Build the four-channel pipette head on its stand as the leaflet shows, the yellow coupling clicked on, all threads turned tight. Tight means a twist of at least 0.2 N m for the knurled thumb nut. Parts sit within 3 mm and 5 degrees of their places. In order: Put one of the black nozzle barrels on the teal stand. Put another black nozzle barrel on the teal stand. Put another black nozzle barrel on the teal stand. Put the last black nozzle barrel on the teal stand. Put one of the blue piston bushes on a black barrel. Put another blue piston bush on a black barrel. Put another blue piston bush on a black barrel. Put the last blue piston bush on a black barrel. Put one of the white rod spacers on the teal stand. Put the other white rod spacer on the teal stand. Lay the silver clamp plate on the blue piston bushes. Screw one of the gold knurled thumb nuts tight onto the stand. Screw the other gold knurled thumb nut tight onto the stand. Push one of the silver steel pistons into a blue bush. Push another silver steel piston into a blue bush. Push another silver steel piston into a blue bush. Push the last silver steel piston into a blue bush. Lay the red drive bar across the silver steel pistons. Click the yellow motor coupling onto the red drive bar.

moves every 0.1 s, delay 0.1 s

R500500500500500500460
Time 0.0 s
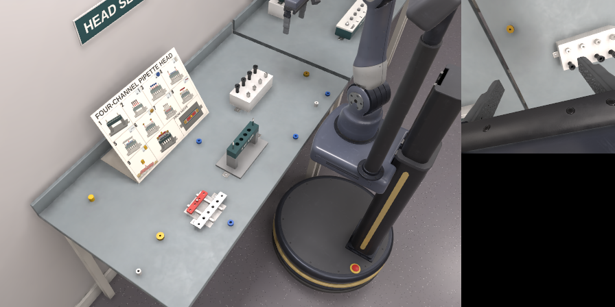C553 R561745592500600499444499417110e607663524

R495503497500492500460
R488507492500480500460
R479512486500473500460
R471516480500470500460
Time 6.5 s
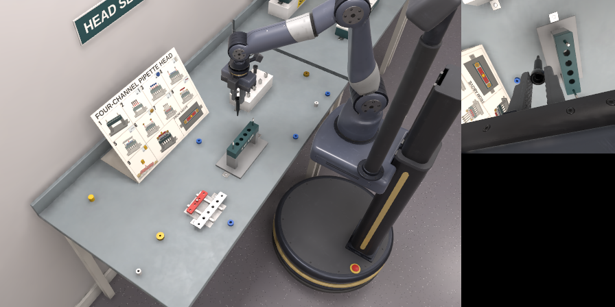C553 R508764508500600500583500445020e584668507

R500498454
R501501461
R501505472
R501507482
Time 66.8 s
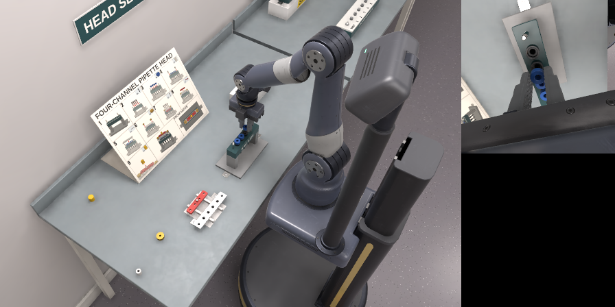C553 R515782493500600500583500445020e559663453

hold
R500506501
R499511501
R499511501
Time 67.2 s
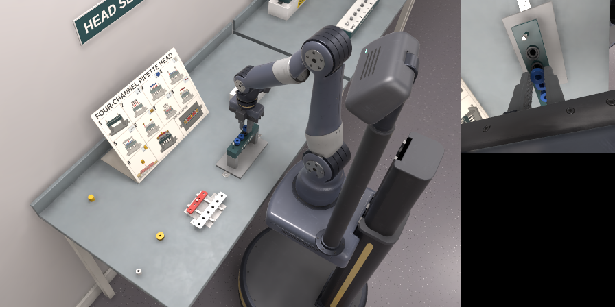C553 R515783493500600500583500445020e559663453

R500508500
R501506500
R501505500
R501505500
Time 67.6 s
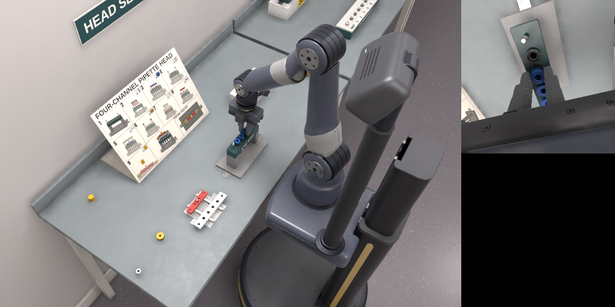C553 R515787493500600500583500445020e556664456

R501507500
R500509500
R500512500
R500513500
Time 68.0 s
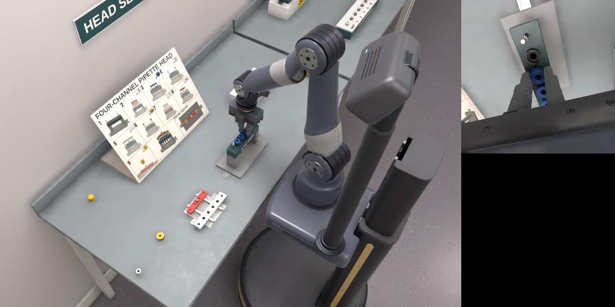C553 R515788493500600500583500445020e555664457

R501514500
R501515500
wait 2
R501506500
R501499500500500500513
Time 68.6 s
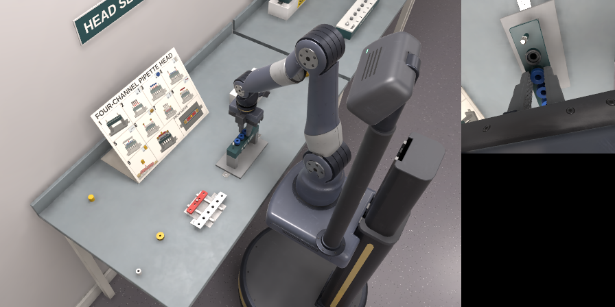C553 R515788493500600500583500445020e555664457

R501497500
hold
hold
R500497500
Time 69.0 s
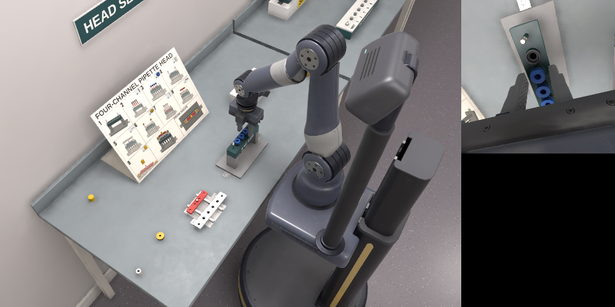C553 R515787493500600500583500445033e556664456

R500489500
R502479501500500500505
R512475509
R523477519
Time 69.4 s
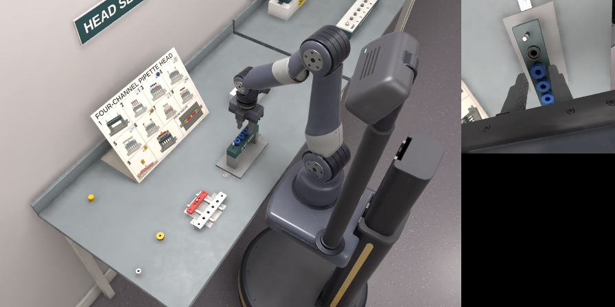C553 R515782493500600500583500445033e559663453

R532486528
R537495532
R540503533
R540507534500500499500
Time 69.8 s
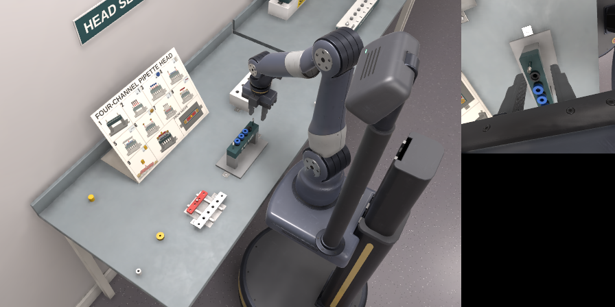C553 R527776504499600500583501445038e565662452

R539508534
R539510533
R540512533
R539512534
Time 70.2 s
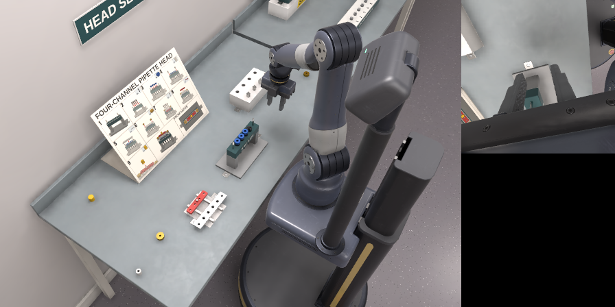C553 R544779519499600500583500445038e566663460

R539513534
R539514533
R539515532
R538515532
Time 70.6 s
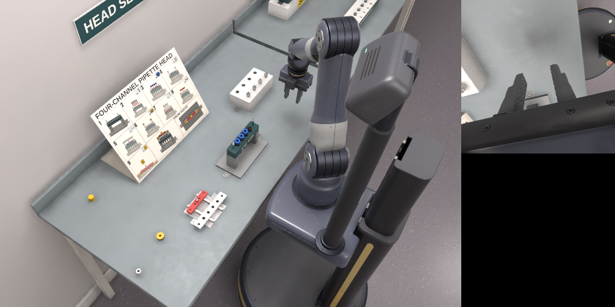C553 R562784533499600500583500445038e569667472

R537516532
R537516532
R537517532
R537518531
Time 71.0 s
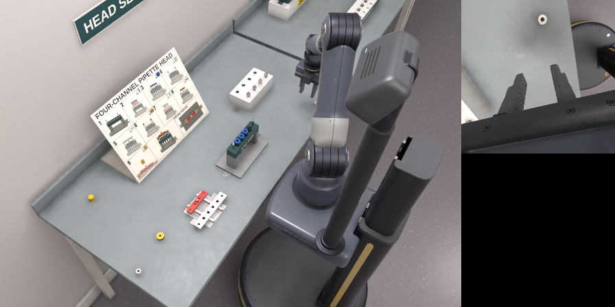C553 R578791547499600500583500445038e576674486

R536518531
R536519530
R532519527
R528518523
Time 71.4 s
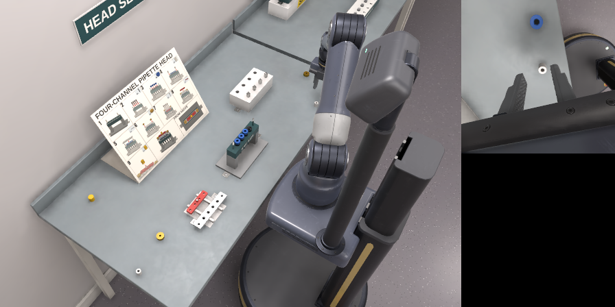C553 R594799561499600500583500445038e584683499

R520515517
R512512510
R505507504
hold
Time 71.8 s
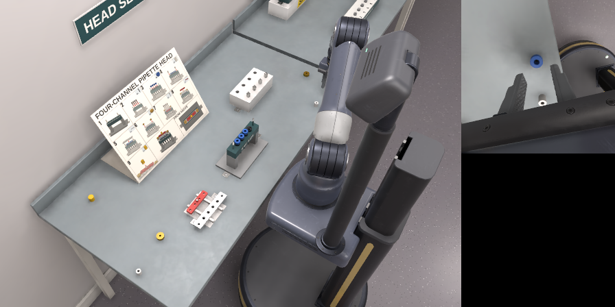C553 R603806569499600500583500445038e589692506

hold
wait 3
R499499499
hold
hold
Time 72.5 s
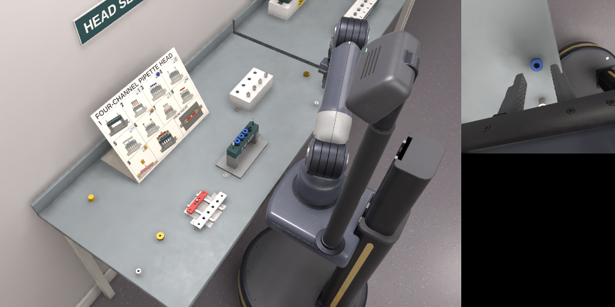C553 R604807569500600500583500445038e589692507

hold
R500507501
R501514502
R501516502
R500514501
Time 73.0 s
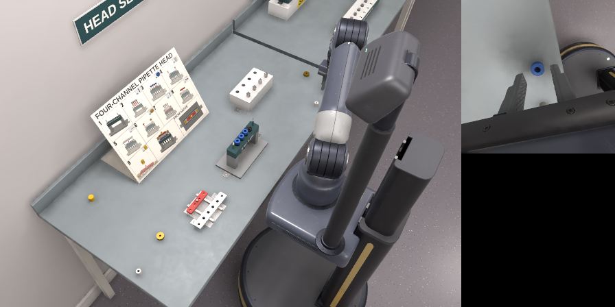C553 R604811570500600500583500445038e590694508

R500510500500500500500
R500507499
hold
hold
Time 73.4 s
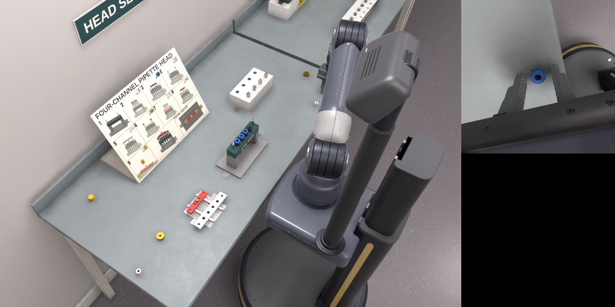C553 R604815570500600500583500445038e590697511

R499499500500500500462
hold
hold
R500499499
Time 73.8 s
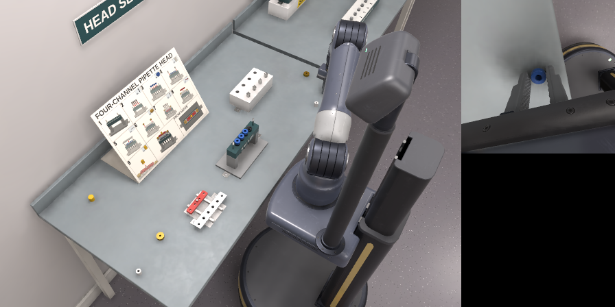C553 R604815570500600500583500445021e590697511

hold
hold
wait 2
R495491495
R490482491
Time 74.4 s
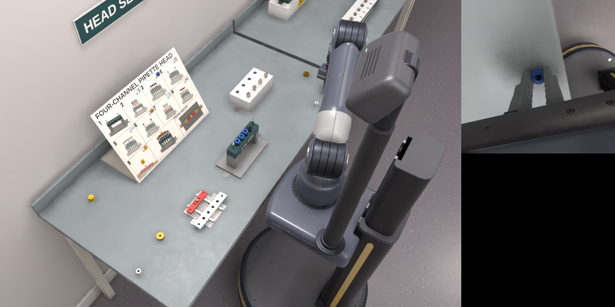C553 R604815570500600500583500445018e590697511

R481475484
R474473477
R468471473
R467472472
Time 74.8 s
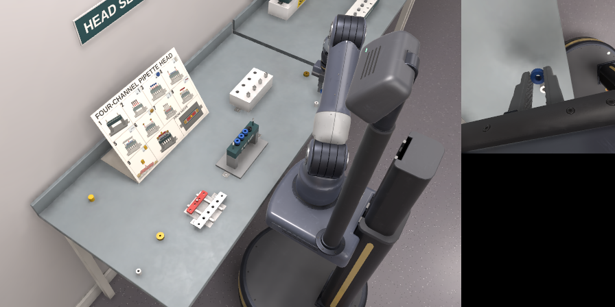C553 R595804562500600500583500445018e585688503

R466473471
R465473470
R465474470
R465475470
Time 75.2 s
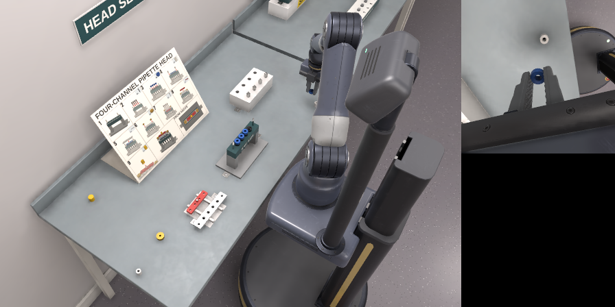C553 R579792549500600500583500445018e577676490

R465476470
R464476469
R463477469
R463478469
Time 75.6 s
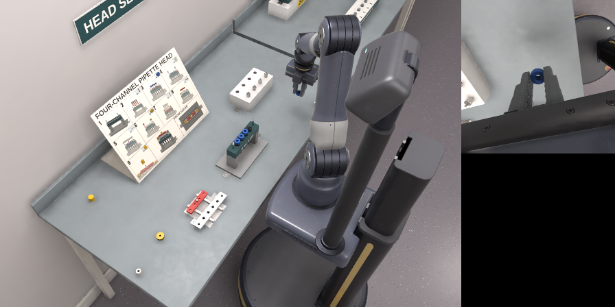C553 R564782536500600500583500445018e571668475

R463480469
R463481469
R462483468
R462485468
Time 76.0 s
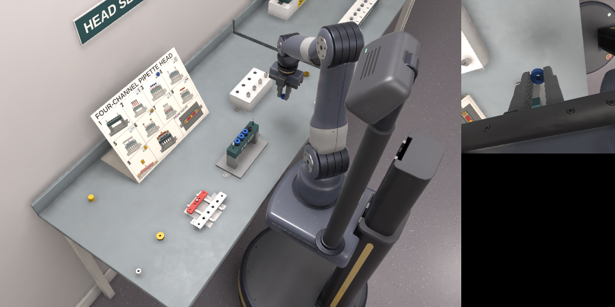C553 R547773523500600500583500445018e568663460

R461489468
R460493468
R460501468
R462509469
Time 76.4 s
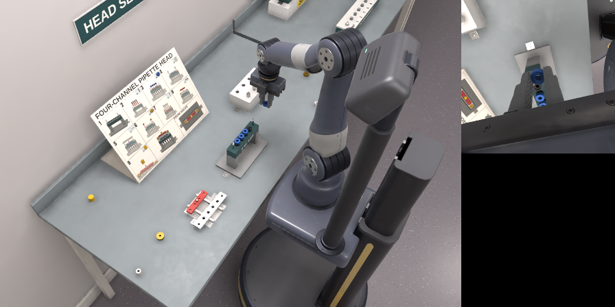C553 R530769508500600500583500445018e567662450

R471520476
R479528483
R488527492
R496521497
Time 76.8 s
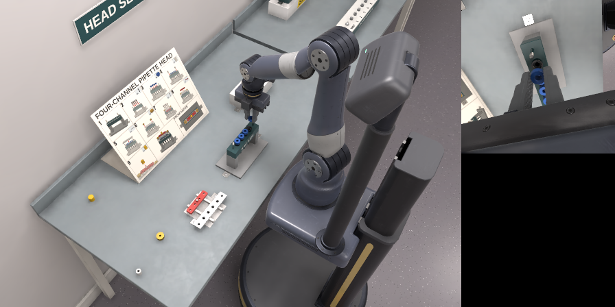C553 R519778499500600499583499445018e563662452

R499511500
R500503500
hold
hold
hold
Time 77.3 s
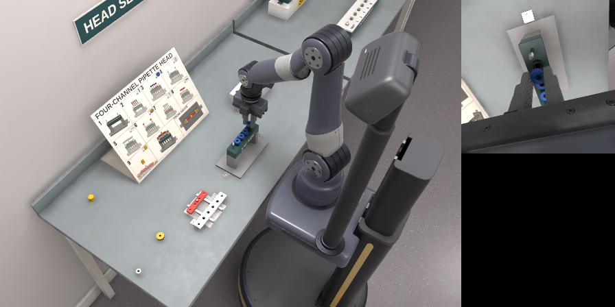C553 R518782498500600499583500445018e559663455

hold
R502500501
hold
hold
hold
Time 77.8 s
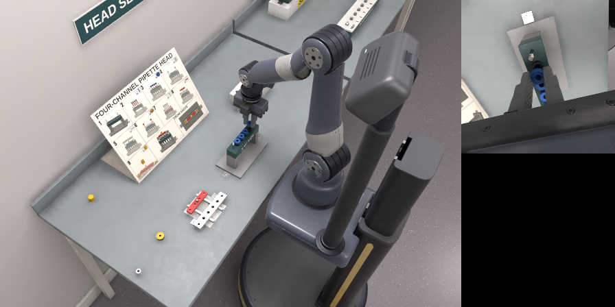C553 R519782499500600499583500445018e559663455

R500504500
R500508501
R500509501
R500508500
R500506500
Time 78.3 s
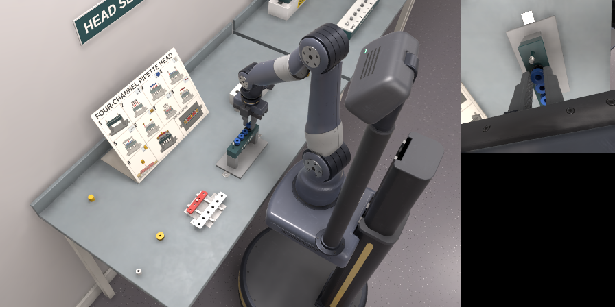C553 R518785499500600499583500445018e558664457

R500505500
R500505500
R500507500
R500510500
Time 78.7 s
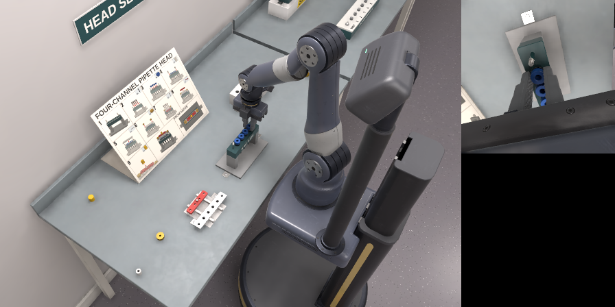C553 R518787499500600500583500445018e556664458

R500512500
R500514500
R500514500500500500500
hold
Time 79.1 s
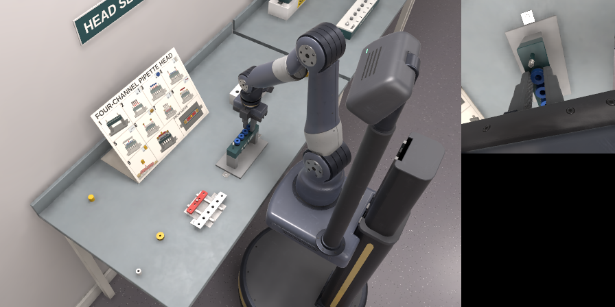C553 R518788499500600500583500445018e556665459

R500515500
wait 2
R501506500
R501498500500501500515
R501497500
